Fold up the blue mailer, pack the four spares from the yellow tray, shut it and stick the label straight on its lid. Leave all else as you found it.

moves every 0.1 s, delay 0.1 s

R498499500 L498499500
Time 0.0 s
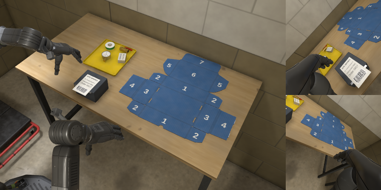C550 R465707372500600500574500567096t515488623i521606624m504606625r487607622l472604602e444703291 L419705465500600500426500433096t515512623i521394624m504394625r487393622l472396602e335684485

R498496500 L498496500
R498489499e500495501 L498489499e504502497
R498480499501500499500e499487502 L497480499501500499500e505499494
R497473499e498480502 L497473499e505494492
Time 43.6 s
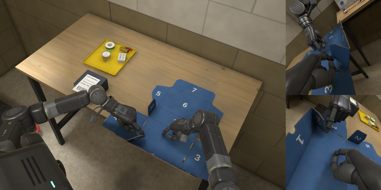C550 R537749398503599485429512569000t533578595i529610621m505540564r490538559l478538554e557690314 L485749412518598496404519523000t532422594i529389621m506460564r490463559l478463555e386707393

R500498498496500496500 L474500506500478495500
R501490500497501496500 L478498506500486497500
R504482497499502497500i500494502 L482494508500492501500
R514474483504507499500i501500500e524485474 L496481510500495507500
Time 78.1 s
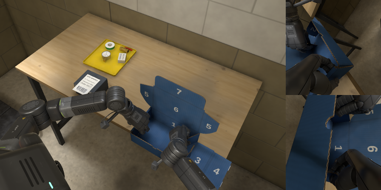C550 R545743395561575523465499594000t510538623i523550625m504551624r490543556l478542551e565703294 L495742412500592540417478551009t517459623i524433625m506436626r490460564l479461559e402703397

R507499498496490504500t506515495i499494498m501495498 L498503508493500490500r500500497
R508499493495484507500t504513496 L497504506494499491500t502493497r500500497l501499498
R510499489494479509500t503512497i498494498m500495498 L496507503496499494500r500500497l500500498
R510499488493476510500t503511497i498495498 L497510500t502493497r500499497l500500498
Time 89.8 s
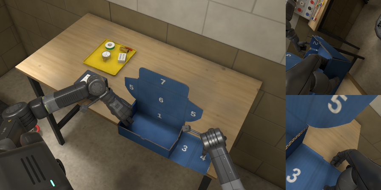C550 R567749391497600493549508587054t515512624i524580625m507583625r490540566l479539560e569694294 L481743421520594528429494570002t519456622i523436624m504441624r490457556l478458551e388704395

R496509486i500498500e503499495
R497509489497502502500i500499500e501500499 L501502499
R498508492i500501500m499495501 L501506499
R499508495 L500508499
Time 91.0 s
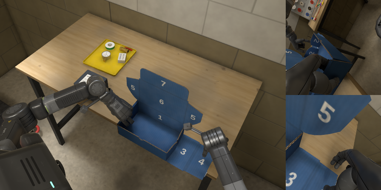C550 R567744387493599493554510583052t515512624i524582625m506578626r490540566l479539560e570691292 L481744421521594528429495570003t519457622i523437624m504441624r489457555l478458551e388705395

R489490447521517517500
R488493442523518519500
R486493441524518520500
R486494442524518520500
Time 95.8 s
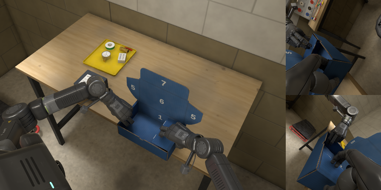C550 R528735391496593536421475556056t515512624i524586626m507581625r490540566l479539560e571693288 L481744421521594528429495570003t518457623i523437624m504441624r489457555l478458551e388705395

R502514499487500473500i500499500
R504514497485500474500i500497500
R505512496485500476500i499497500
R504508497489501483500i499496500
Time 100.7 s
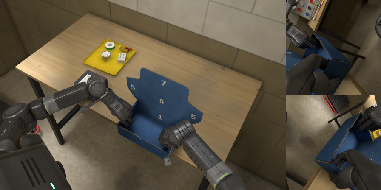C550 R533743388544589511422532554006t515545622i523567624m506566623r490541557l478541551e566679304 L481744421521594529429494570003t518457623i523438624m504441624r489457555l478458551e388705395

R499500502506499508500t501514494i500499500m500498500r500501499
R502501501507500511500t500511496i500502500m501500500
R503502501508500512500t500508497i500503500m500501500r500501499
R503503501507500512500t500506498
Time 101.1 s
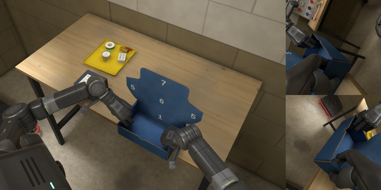C550 R533743388535592518419520556007t515546622i523568624m506567624r490542556l478542551e568682300 L481744421521594529429495570003t518457623i523437624m504441624r489457555l478458551e388705395

R504505501506499510500t500505498
R503507500504500507500t500505498m500500499
R501510499t502506498
R501513498t502506498m500501501
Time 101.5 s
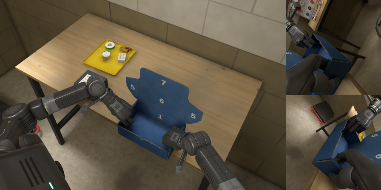C550 R533743389524594526417506556010t514544623i523570624m506567623r490544556l478542551e571686294 L481744421521594528429495570003t518457623i523437624m504441624r489457555l478458551e388705395

R501516497i500501501m500501501
R501518496t501506498
R501519496i500501500
hold
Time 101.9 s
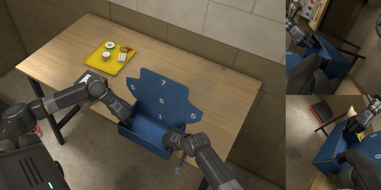C550 R533744389524593527418505556012t515543623i523571625m506568624r490544555l478542551e571687293 L481744421521594528429495570003t518457623i523437624m504441624r489457555l478458551e388705395

R502500501500500500500 L501500501500500500500
hold
Rt501508497i500499500m500499500
hold
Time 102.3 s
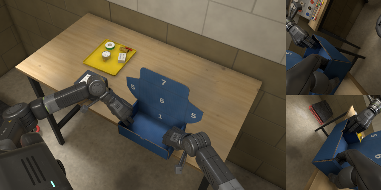C550 R534744389525593527417506556011t515543623i523571624m506568624r490543556l478542550e571687293 L481744422521594528429495570003t519457623i523437624m504441624r490457556l478458551e388705395

hold
R498509494499500501500t501507498i500499500 L500506497t501474487i499510497m501513494
R497516490498500502500 L500510496499500501500t500480491i500507498m501510496
R497518490 L499511496t499484493i500505499m501508497
Rm500499500 Lt499487495i500503499m500506497
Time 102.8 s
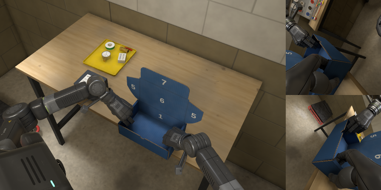C550 R534744389524593528417504556011t514543623i523570624m506567624r490544555l478542550e571687293 L482744422522593529428495570003t518457623i523437624m506441624r490457556l478458551e388705395

Lt499489496i500502500m500505498
Lt499490496i500501500m500504498
Lt498491497
Lt498492497i500501500
Lm500503499
Lt499493498i500500499
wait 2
Li500500501
Lt499493498
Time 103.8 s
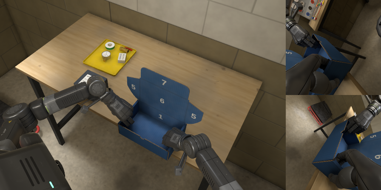C550 R533744389523593528417504556010t514542624i523569624m506566624r490544555l478542550e571688292 L482744422521594528428495570006t517459624i523436624m506441624r489457555l478458551e388705395

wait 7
Lm500502499
hold
hold
hold
hold
hold
hold
R500512494t503513495i500498500m500498499r499499501 L499505498t499489495i500503499m500505498
R500506495t503515494i500496499m500497499 L500500499t499487495m500506498
R500501497t503516494i500496499m500496499 L500498499t500486494i500505498m500507497
R500497499i500497499 L500496499500500500500
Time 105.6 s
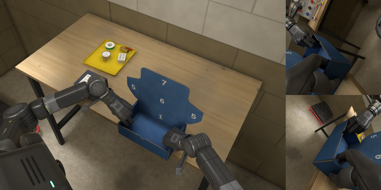C550 R533744388524593526417505556007t514544623i523567624m506566624r490544556l478542551e571687292 L482744422520594528429495570005t517459623i523436625m506441625r489457556l478458551e388705395

R500496499m500496499
Rt503515494i500498500 Li499504499
Ri499497500m500495498r500500499 Lm500508497
hold
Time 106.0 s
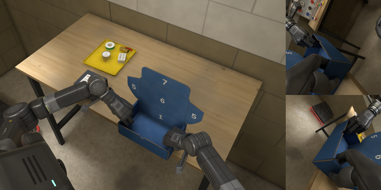C550 R534743388523594525417506556006t514545623i524566624m506566624r489543556l478542551e571687293 L482743421520594528429495570005t518458623i523437624m506441625r489457556l478458551e388705395

hold
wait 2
R499498499t502514494 L499499498
R499498498 L498499497
hold
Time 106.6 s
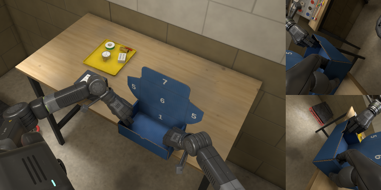C550 R533743388523594525417505556006t515545623i523566624m506566624r489543556l478542551e571687293 L481743421520594528429495570005t518458623i523437624m507441625r490457556l478458551e388705395

hold
L500499499
hold
B501500500
B506503500
B516507500
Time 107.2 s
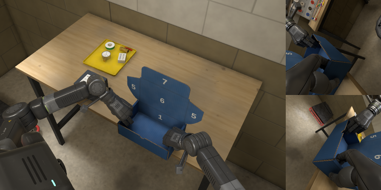C550 R534742388523594525417505556006t515545623i523566624m506566624r490543556l478542551e571687292 L481743421520594528429495570005t518458623i523437624m507441625r490457556l478458551e387705395

B528512500
B539515500
B548519500
Lt499487495m499509496 B554522500
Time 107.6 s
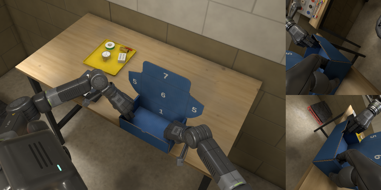C550 R535742398523594526417505556006t515545623i523566624m506566624r490543556l478542551e573687303 L483742431521594528429495570005t518458623i523437624m507441625r490457556l478458551e389705406

Rt501514495i500497499m499494498 B558524500
B560524500
B560524500
B557523500
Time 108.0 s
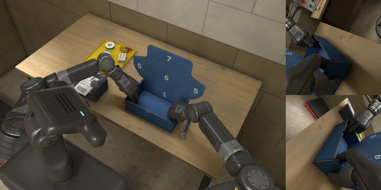C550 R540743424523594525417505556006t514545624i523566624m506566624r490543556l478542551e578687328 L488743457520594528429495570005t518459623i523437624m506441625r490457556l478458551e394705431

B553522500
B545518500
B536515500
B526511500
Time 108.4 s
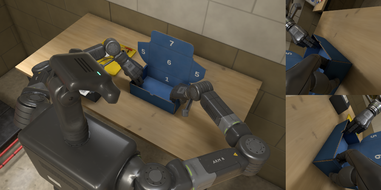C550 R544743448523594525417505556006t514545624i523566624m506566624r490543556l478542551e582687351 L492743481521594528429495570005t518459623i523437624m506441625r490457556l478458551e398705454

B515506500
hold
hold
hold
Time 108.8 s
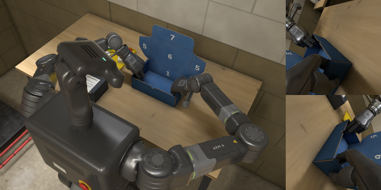C550 R545743455523594525417505556006t514545624i523566624m506566624r490543556l478542551e584686359 L493743488521594528429495570005t518459623i523437624m506441625r490457556l478458551e399705462

hold
hold
hold
hold
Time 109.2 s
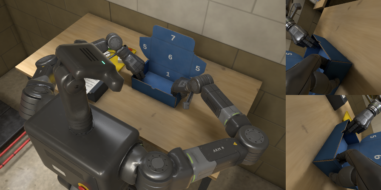C550 R546742454523594525417505556006t514545624i523566624m506566624r490543556l478542551e583687359 L493743488520594528429495570005t518459623i523437624m506441625r490457556l478458551e400705462

hold
Rt501511495m500495498 Lt499490496i500503499m500507496
Rt500504499i500499500m500498500 Lt500496499i500501500m500503499
Rt500499500i500501500m500501500 Lt500501500i500499500m500499500
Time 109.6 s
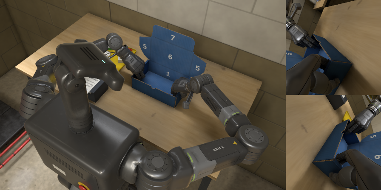C550 R546742455523594526417505556006t514545624i523566624m506566624r490543556l478542550e583687359 L493743488520594528429495570005t518459623i523437624m506441625r490457556l478458551e400705462

Rt500499500 Lt500501500i500499500m500499500
Rt500498500i500502500m500502500 Lt500502500i500498500m500498500
Rt500498500i500503500m500502500 Lt500502500i500497500m500498500
Rt500494500i500506500m500505500r500499501l500500501 Lt499506500i500495500m500495500r500500501l500500501
Rt501483500i500511501m500510500r500498504l500499504 Lt498515500i500489500m500490500r500502503l501502504
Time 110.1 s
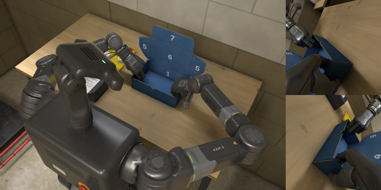C550 R546742455523594526417505556011t514542624i523569624m506568625r490543556l478542550e583687359 L493743488520594528429495570010t518462624i523434625m506439625r490457556l478458551e400705462

Rt501481500i500509501m500508500r500499503l501497504 Lt498520501i500484501m500485501r501503504l500501503
Ri500504501m500503501r500498506l500499504 Lt498522501i500481501m500483501r501503505l501502505
Ri500499500m500498500r500500504l500500502 Lt499521500i500481500m500482500r500501506l500500503
Ri500497500m500496500r500500504l501500502 Lt499518500i500484500m500484500l500500503
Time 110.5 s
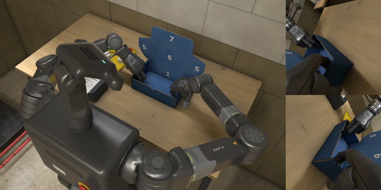C550 R546742455523594526417505556038t515525624i523579625m506577625r490541560l478540555e583687359 L493743488520594528429495570045t516481625i523417626m506423626r490460560l478460555e400705462

Ri501496500m500496500r500500502l501500502 Li500492500r500499503l500500502
Ri501496500r500500502 Li500499500r500500502
Ri500496500r500500502l500500502 Li500503500r500500502
Li500504500r500500502l501500501
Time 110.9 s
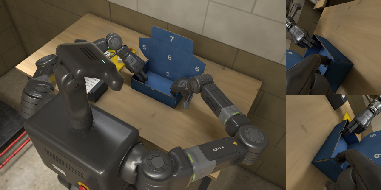C550 R546742455523594526417505556036t514522624i524574625m506573625r490541564l478540557e583687359 L493743488521594528429495570078t515498625i523403626m506408626r490460565l478460558e400705462

R500497499r500499501 L500498499
R500484499r500499501l501500501 L500485499r500499502
R500469499 L500469499l500501501
R502457497500502502500 L498457501500497500500r499500500
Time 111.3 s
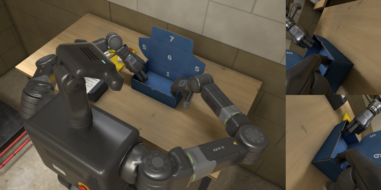C550 R546741455523594525417505556035t514522624i523572625m506572625r490540566l478540559e583686359 L493742488520594528429495570076t515499625i523407626m506408626r490460567l479460559e400704462

R506456493499506505500l500499501 L494457502498493500500r500500499
R515464486498513511500 L487468507496484499500
R522475479497519518500e511493469 L481481512493475499500
R527484474496524522500 L476493516492469499500
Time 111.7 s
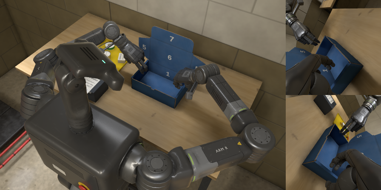C550 R548725452519596523422500563035t514522624i523572625m506572625r490540566l478539560e586680355 L491726489518594528422497562076t515499625i523407626m506408626r490460566l478461560e398698464

R528486473496525523500 L474496518492466499500
R522491478497520519500 L472499522492465499500
R515494485498514513500 L470502527491465498500e474493492
R506497493499507506500 L467505533491465498500
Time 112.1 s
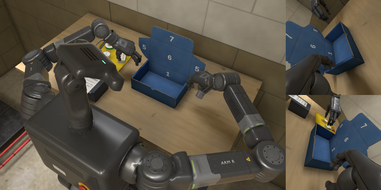C550 R558720442496599516447484584035t514522624i523572625m506572625r490540566l478539560e590680340 L481725496508597523403503523076t515499625i523407626m506408626r490459566l478461560e387697461

L465508538491465499500
L462510543492465499500
L461511545492466499500
L461511546492466499500
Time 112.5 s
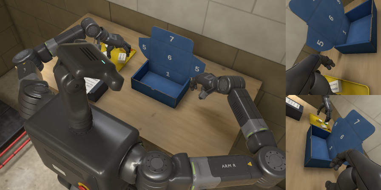C550 R559720441492598515454483587035t514522624i523572625m506572625r490540566l478539560e590680337 L467728510501599513403505475076t515499625i523407626m506408626r490459566l478461560e379695458

L462513545492466499500
L469518537494472499500
L477522527496480499500
L488517513498490500500
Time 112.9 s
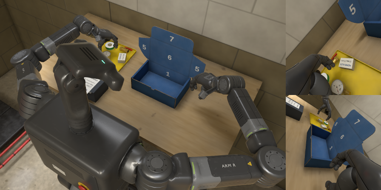C550 R559720441492598515454483587035t514522624i523572625m506572625r490540566l478539560e590680337 L453734528500600502424501436076t515499625i523407626m506408626r490459566l478461560e378695458

hold
hold
hold
L501498499500500500500
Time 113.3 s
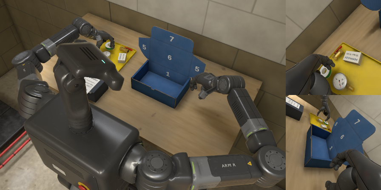C550 R559720441492599515454483587035t514522624i523572625m506572625r490540566l478539560e590680337 L449738531500600500430500429076t515499625i523407626m506408626r490459566l478461560e379696458

hold
R501499498
hold
hold
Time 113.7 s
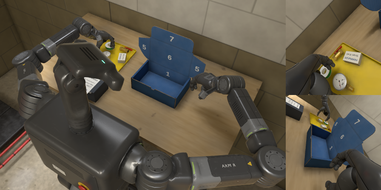C550 R559720441492598515454483587035t514522624i523572625m506572625r490540566l478539560e590680337 L450738531500600500430500429076t515499625i523407626m506408626r490459566l478461560e379697458

hold
L499504500t500499500i500501500m500502500
L499509502t500496500i500504500m500504500
L499513502
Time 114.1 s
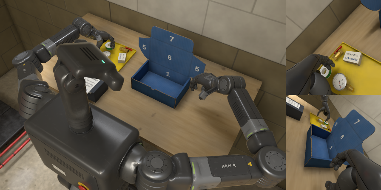C550 R559719441492598515454483587035t514522624i523572625m506572625r490540566l478539560e590680337 L449739531500600500430500429075t515498625i523408626m506409626r490459566l478461560e379697458

L499515502t500496500i500504500m500505500
L499518501t500496500i500504500m500505500
L500518500i500504500m500505500
L500512499t500497500i500504500m500505500
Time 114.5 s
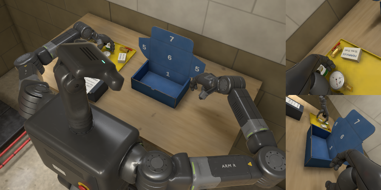C550 R559720441492598515454483587035t514522624i523572625m506572625r490540566l478539560e590680337 L449746533500600500430500429064t515493625i523413626m506415626r490459566l478461560e380699458

L500505499t500497500i500504500m500506500
Lt500496500i500504500m500506500
Li500504500m500506500
Lt500496500i500505500m500506500
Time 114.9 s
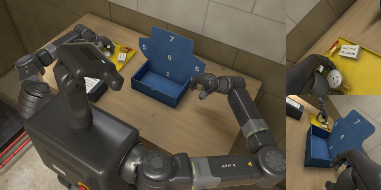C550 R559719441492598515454483587035t514522624i523572625m506572625r490540566l478539560e590680337 L449749533500600500430500429054t515489625i523419626m506422626r490459566l478461560e381700457

Lt500496500i500505500m500506500
Lt500496500i500505500m500501500
Lt500496500i500505500
Lt500501500i500506500m500499499
